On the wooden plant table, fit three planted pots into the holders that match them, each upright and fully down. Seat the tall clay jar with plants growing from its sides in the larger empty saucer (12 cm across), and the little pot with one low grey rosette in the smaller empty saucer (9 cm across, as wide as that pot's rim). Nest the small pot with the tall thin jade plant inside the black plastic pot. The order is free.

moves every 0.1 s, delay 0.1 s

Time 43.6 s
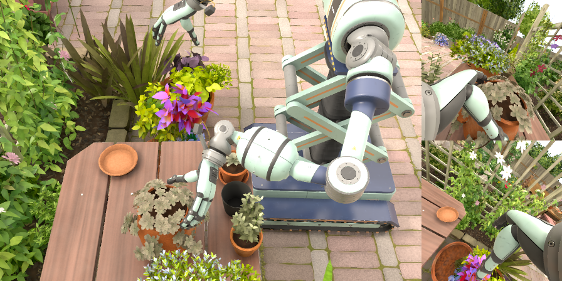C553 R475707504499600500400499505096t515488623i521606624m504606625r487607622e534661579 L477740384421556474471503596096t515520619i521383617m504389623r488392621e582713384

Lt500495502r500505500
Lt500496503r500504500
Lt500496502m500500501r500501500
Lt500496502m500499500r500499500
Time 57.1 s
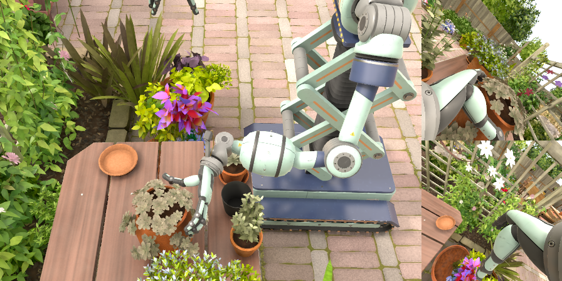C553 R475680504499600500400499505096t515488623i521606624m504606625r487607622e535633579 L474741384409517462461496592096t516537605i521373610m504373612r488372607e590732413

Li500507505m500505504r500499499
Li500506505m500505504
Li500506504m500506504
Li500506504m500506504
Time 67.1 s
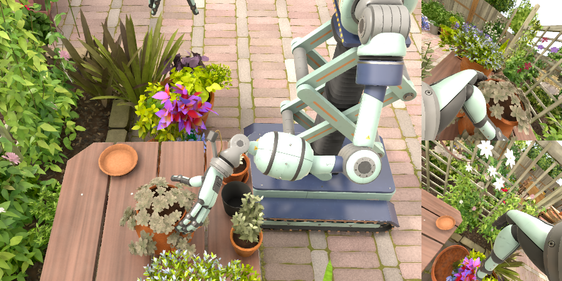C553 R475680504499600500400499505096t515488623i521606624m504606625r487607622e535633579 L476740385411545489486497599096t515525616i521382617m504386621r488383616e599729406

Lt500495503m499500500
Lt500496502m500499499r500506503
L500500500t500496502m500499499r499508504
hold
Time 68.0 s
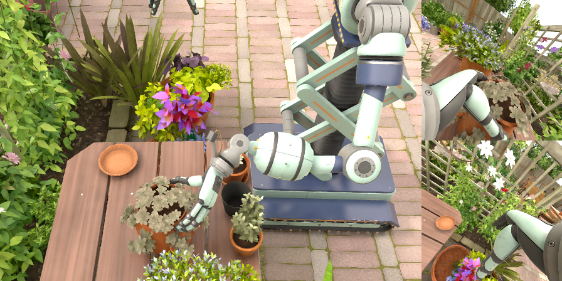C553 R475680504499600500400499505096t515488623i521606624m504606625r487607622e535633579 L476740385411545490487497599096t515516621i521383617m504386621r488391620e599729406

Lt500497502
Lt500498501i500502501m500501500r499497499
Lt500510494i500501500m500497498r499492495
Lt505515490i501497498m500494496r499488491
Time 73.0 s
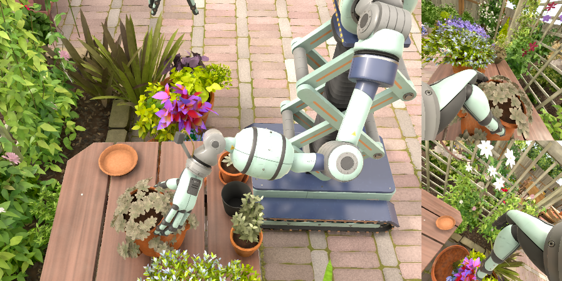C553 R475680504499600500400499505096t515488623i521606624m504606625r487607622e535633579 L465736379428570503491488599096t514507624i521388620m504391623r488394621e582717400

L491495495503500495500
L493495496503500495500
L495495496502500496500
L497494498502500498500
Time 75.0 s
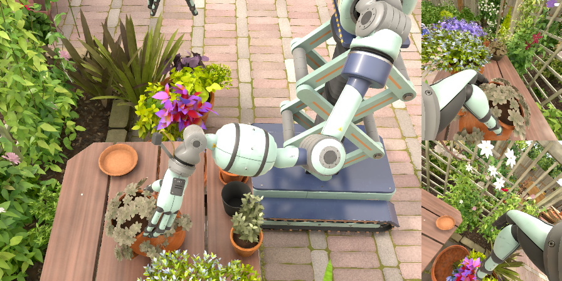C553 R474680504500600500400500505096t515488623i521606624m504606625r487607622e535633579 L459732377436577506490484598096t508504625i518391622m502391625r488394621e571711401

L505488501
L506486501
hold
Lt504478499i501517505m501510500r499509502
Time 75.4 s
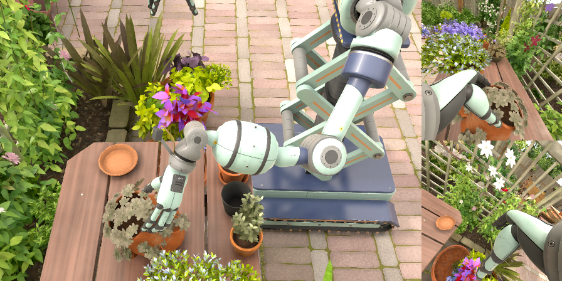C553 R474680504499600500400499505096t515488623i521606624m504606625r487607622e535633579 L459728377435576506490484598078t511491627i519397624m503399626r488395621e571710401

Lt503479497i501519505m501510500
Lt502479497m501509500r500510502
L505498502501500500500m501507500
L507498502501500501500t503476498i502514503m501504500r499507501
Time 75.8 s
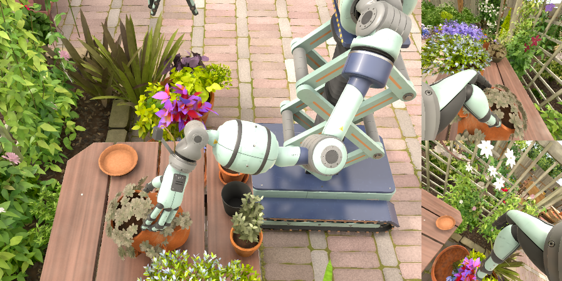C553 R474680504499600500400499505096t515488623i521606624m504606625r487607622e535633579 L460728377436576506490484598076t509493625i519400626m503403626r489398622e571710401

L509498502500499503500
L512499503499500505500
L515500505498500506500
L517500506498500506500i501513502
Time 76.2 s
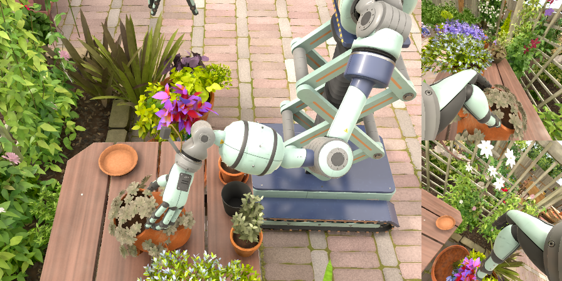C553 R475680504499600500400499505096t515488623i521606624m504606625r487607622e535633579 L463728378431572504491485598076t510493626i519400626m504403626r489398622e577713399

L517501506498500506500
L517502506498500507500
L516505506498500507500
L516506506498500507500t502476498
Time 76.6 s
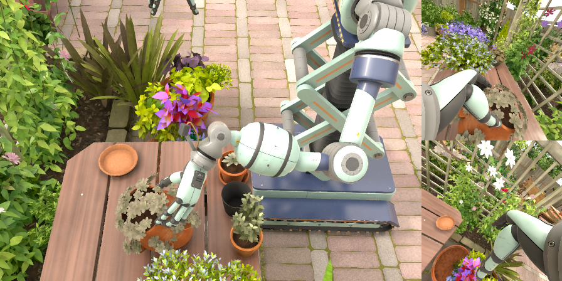C553 R475680504499600500400499505096t515488623i521606624m504606625r487607622e535633579 L469729381424565502492488599076t510493626i519400626m504403626r489398622e586716397

L516506506498499507500i501512503r499507501e512509503
L516507505498499507500t501476498m501505500e511508504
L515508505498500507500e511510506
L515509505498500506500t500477498r499508501e511511507
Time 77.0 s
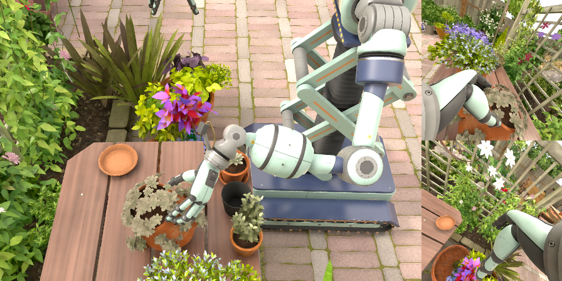C553 R475680504499600500400499505096t515488623i521606624m504606625r487607622e535633579 L475730383417556499493491599076t511493626i519400626m504403626r489398622e596718397

R501500500 L516510505498500506500e510512508
L515510505499500507500t499476498i501511502e510512509
L514511505499500507500e509512510
L513511505498500506500e507512511
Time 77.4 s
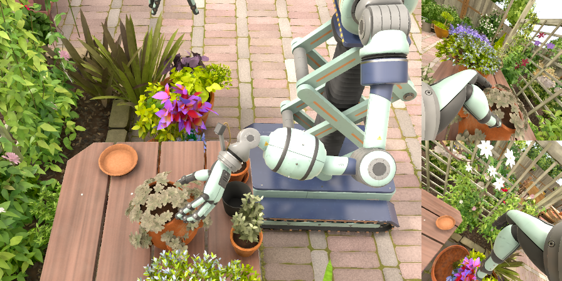C553 R475680504499600500400499505096t515488623i521606624m504606625r487607622e535633579 L482732385412547498494493600076t509493625i519401626m504404626r490398622e605722399

L511509504498500505500e504511510
L509506503499500504500t505473497i501511502m500506500e501509509
L507502502499499503500e497507507
L506501502500499502500t507473497r498508501e495505505
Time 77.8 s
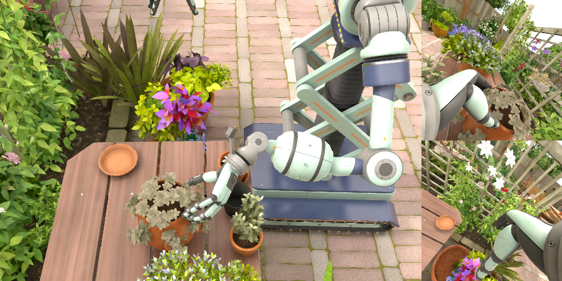C553 R474680504499600500400499505096t515488623i521606624m504606625r487607622e535633579 L485734386409541496494496600074t506493625i520402626m504405626r490398622e610725401

L504501501e493503503
Lt507471497i500511501m500507500
hold
Lt508470497i500511501r497508501
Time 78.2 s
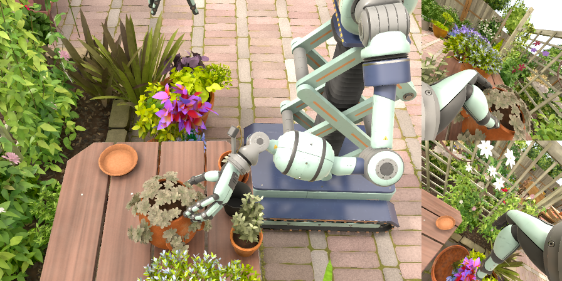C553 R475680504499600500400499505096t515488623i521606624m504606625r487607622e535633579 L485734387409540496494497600073t507493624i520403627m504407626r490399622e611725402

L502502498t506477499i500504501m500504500r498506501
L502502498t502492500i500502501m500501500r499502500
Lt499500500i500499500m500499500r500499500
Lt499500500
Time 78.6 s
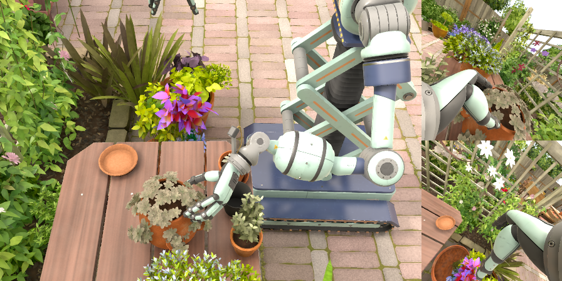C553 R475680504499600500400499505096t515488623i521606624m504606625r487607622e535633579 L485735387409540496495497600075t508495624i520402627m505406626r491399622e611725402

Lt499500500i500499500m500499500r500499500
Lt499500500m500498500r500498500
Lt499501500i500496499m500496500r500497500
Lt501509500i500491496m500492500r499492498
Lt504516498i500489495m499490499r498490496
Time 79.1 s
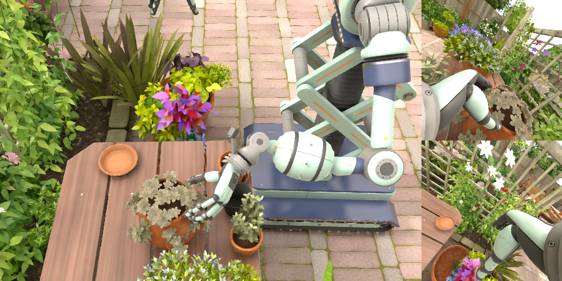C553 R475680504499600500400499505096t515488623i521606624m504606625r487607622e535633579 L485735386409541496494496600081t508498624i520400626m505403626r491395622e611726402

Lt507522494i500486493m499488497r498490495
Lt505516494i501483491m499488495r498492495
Lt503512494i501482489m500488494r499492495
Lt500509495i501483488m500489493r499489492
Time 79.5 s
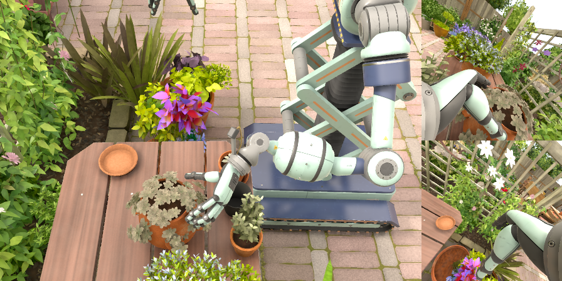C553 R475680504499600500400499505096t515488623i521606624m504606625r487607622e535633579 L485735386409541496494496600096t514518620i520389622m504390623r489385617e611726402

Lt501510493i500488488m500490492r499487490
Lt500510492i500492492m500490492
Lt500509492m500490492r500494495
Lt500505495m500492494r500498498
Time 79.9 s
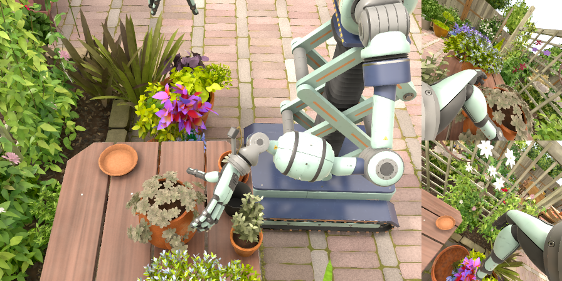C553 R475680504499600500400499505096t515488623i521606624m504606625r487607622e535633579 L485735386409541496494496600096t515532611i521371608m504376613r487370606e611726402

Lt500503496
hold
hold
hold
L500501499500502499500
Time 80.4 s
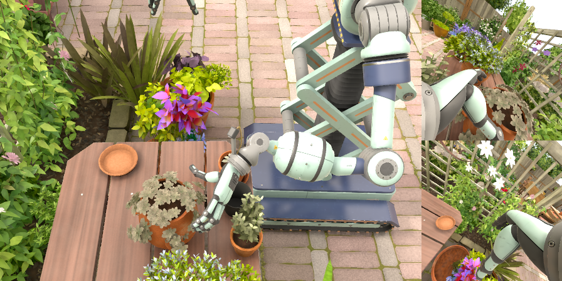C553 R475680504499600500400499505096t515488623i521606624m504606625r487607622e535633579 L485735386409541496494496600096t515536606i521370607m504369608r487369605e611726402

L499503499500505498500
L497505498500508497500
L495507497500510496500
L494507496500511495500
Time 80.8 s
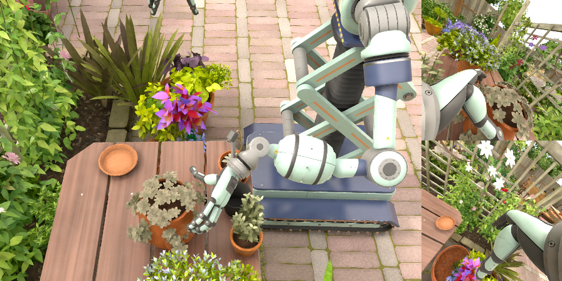C553 R475680504499600500400499505096t515488623i521606624m504606625r487607622e535633579 L483738386411545506505496600096t515536606i521370607m504369608r487369605e611722398

L494508497501511495500
L496506498501509496500e489485488
L499504498500506498500e489489492
L501501499500503499500e490496497
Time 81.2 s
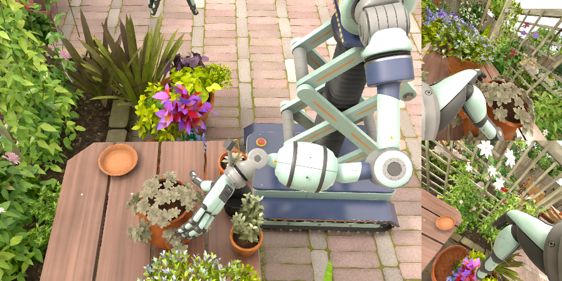C553 R475680504499600500400499505096t515488623i521606624m504606625r487607622e535633579 L481741385415550518517495598096t515536606i521370607m504369608r487369605e610715393

hold
hold
hold
L499498501
L497498502499501500500t500499502i500503502m500502502r500502502
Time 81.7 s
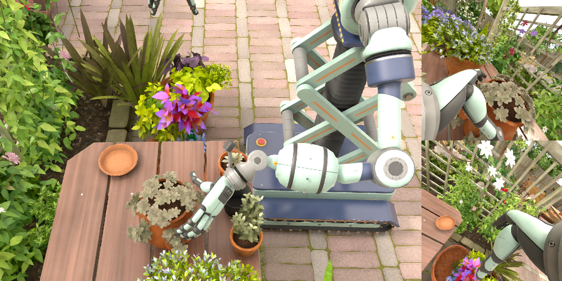C553 R475680504499600500400499505096t515488623i521606624m504606625r487607622e535633579 L481741385415550518518495598096t515536606i521370607m504369608r487369605e610714392

L498498502t500496505i500506505m500506505r500505505
Lr500505505
Lt500496503i500505504m500506504r500506505
Lt500497503i500505504m500505504r500507505
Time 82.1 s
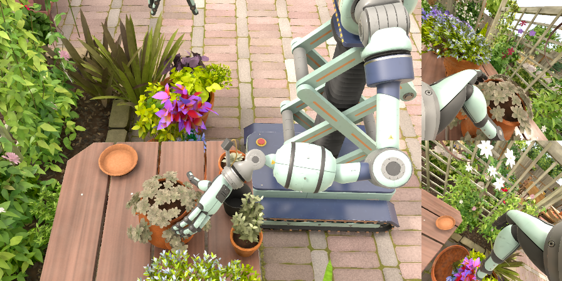C553 R475680504499600500400499505096t515488623i521606624m504606625r487607622e535633579 L479740386416550519519496598096t515532611i521376612m504375613r488375610e609714392

Lt500497502i500505504m500505504r500507504
Lt500497502i500505504m500505504r500506504
Lt500497502i500505504m500505504r500505504
Lt500497502i500506504m500505504r500504503
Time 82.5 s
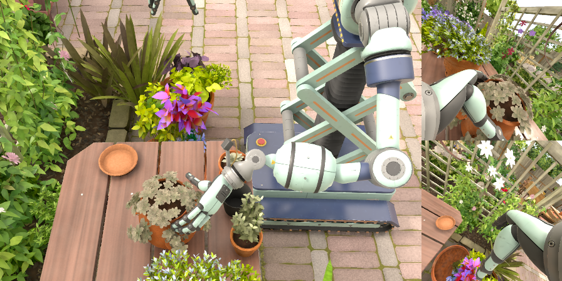C553 R475680504499600500400499505096t515488623i521606624m504606625r487607622e535633579 L479740386416550518519496598096t515528613i521382617m504380618r488382615e609714392

Li500506504m500506504r500505503
Lt500497502i500507504m500507504r500506503
Lt500496503i500501501m500508504r500505503
Lt500495503i500501500m500506503r500504503
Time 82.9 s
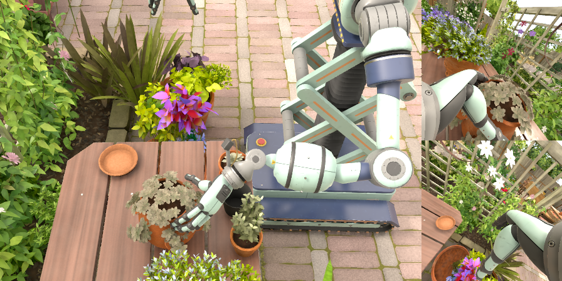C553 R475680504499600500400499505096t515488623i521606624m504606625r487607622e535633579 L479740386415550518519496598096t515524616i521386620m504388622r488388619e609714392

Lt500495503m500506503r500504503
Lt500495502m500501500r500505502
Lt500496502r500507501
Lt500495503r500506500
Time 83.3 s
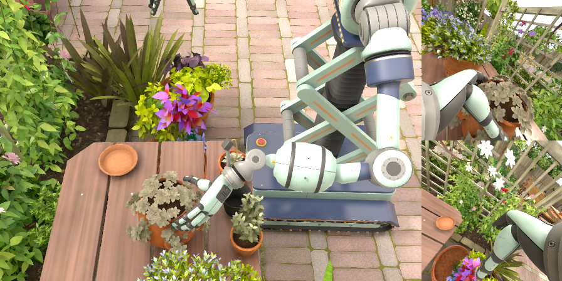C553 R475680504499600500400499505096t515488623i521606624m504606625r487607622e535633579 L479740386416550518519496598096t515518620i521385619m504389623r488394622e609714392

Lt500496503r500502500
Lt500495502r500499500
Lt500494502i500505502m500502501r499498501
Lt500482504i500511504m500507501
Lt501472504i500518506m500511502r500502501
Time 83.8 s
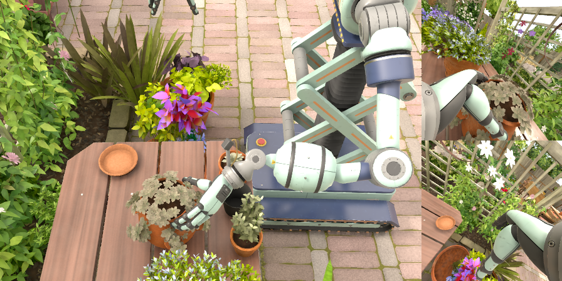C553 R475680504499600500400499505096t515488623i521606624m504606625r487607622e535633579 L479740386416550518519496598096t515515622i521385619m504389623r488394621e609714392

Lt501469504i500519506m500512502r500505501
L501500500t500474503i500519506m500512502r500506501
Li500519505m500513502
Lr500506501
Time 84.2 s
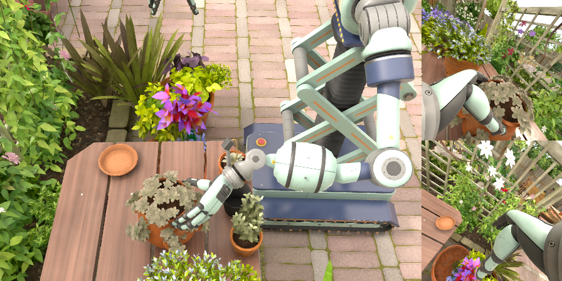C553 R475680504499600500400499505096t515488623i521606624m504606625r487607622e535633579 L479740386415550518519496598096t515506623i521389621m504391624r488395622e609714392

hold
Lr499504501
L501499500501500500500r499502501
L501498501502499500500
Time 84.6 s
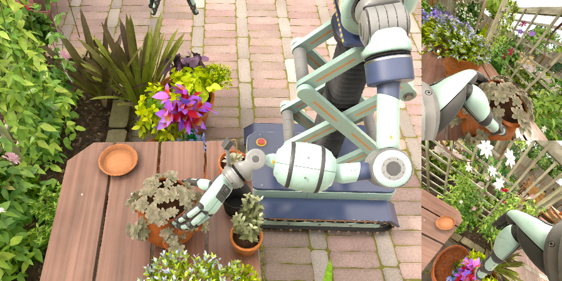C553 R475680504499600500400499505096t515488623i521606624m504606625r487607622e535633579 L479740386415550518519496598096t515507623i521390621m504392624r488396622e609714392

L501497502502497500500t500476502i500517504r499504501
L501496504501495500500t501477502r499506502
L501497506501492500500
L501497508501490501500
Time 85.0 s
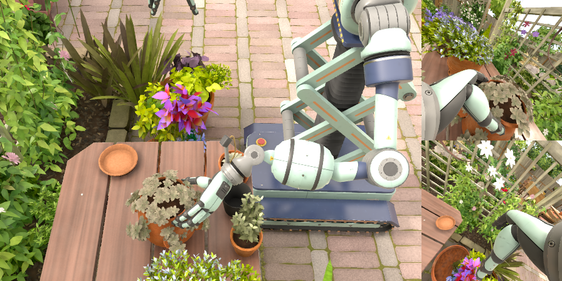C553 R474680504499600500400499505096t515488623i521606624m504606625r487607622e535633579 L479740388415550513511494599096t513506624i520390621m504391624r488394622e607718395

L501497511501488501500t504478502m501513501r498507502e477520518
L500497513501486500500
L500497515501484500500
L499497516501483501500
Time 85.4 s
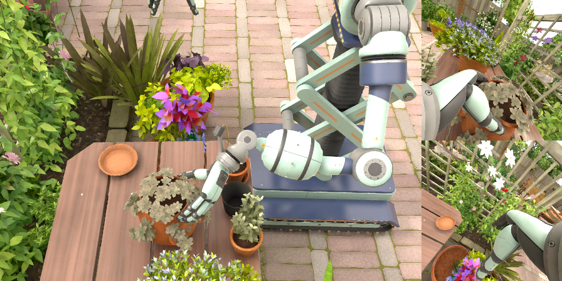C553 R474680504499600500400499505096t515488623i521606624m504606625r487607622e535633579 L479740392414550495491494599096t513506624i520390621m504391624r488394622e600726403

L498497518501481501500
L497497519501481501500e458517535
L496497519501483501500t505479502i502517504r498508502e459512532
L495497517501485501500e462508530
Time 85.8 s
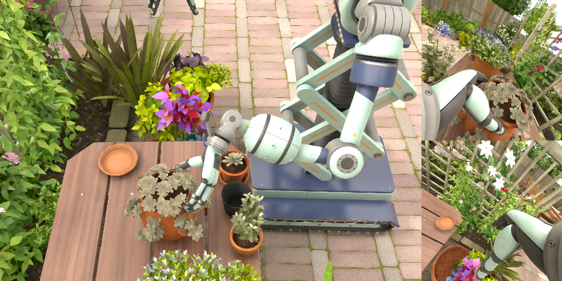C553 R474680504499600500400499505096t515488623i521606624m504606625r487607622e535633579 L478740397417550475468494594096t513506624i520390621m504391624r488394622e591733413

L496497515501487501500
L497497513501489501500
L498497512501491501500
L498496513501492501500t506479502r497509502e477503526
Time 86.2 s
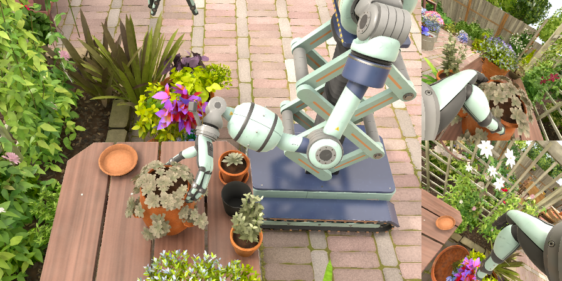C553 R474680504499600500400499505096t515488623i521606624m504606625r487607622e535633579 L476740403424551459449494586096t513506624i520390621m504391624r488394622e578736425

L497496515501495501500e480506531
L497496517500497501500e484507533
L498497517500498502500e486505531
L499496516501498502500e487502523
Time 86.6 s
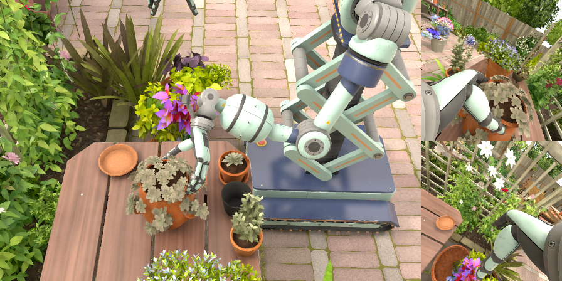C553 R474680504499600500400499505096t515488623i521606624m504606625r487607622e535633579 L475740408427551454444495583096t514506624i520390621m504391624r488395622e575738434

L499496512
L500496508
hold
hold
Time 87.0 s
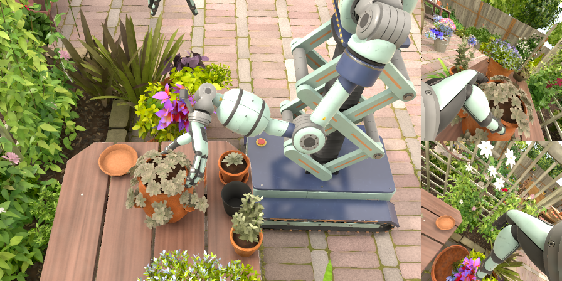C553 R474680504499600500400499505096t515488623i521606624m504606625r487607622e535633579 L474740413428551453443494582096t514506624i520390621m504391624r488395622e573739440

L502497501
L502497500t506480502m500513501r497509502
L502497500
L501497502
